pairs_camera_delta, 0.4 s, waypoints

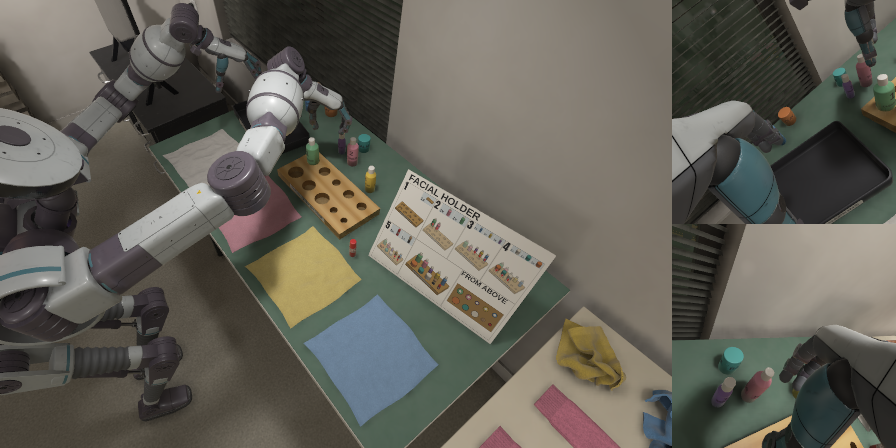R -24 -328 1340, 1 61 79, 99 10 -9, 68, tips 21 14 153, 30 102 155, 6 102 155. L -338 -491 1396, 1 61 80, -91 34 -25, 119, tips 22 14 152, 30 -130 154, 6 -130 154. Base. Camera 1054, -1 -60 -80

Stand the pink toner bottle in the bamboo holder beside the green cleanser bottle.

R: position x=+41 y=-3 z=+4 rotation rx=+0.0 ry=-16.7 rz=-22.4 grip=+1 thumb thumb_x=+0 thumb_y=+0 thumb_z=+0 index index_x=+0 index_y=+0 index_z=+0 middle middle_x=+0 middle_y=+0 middle_z=+0 | base forward=+0 left=+0 turn_left=+0.0
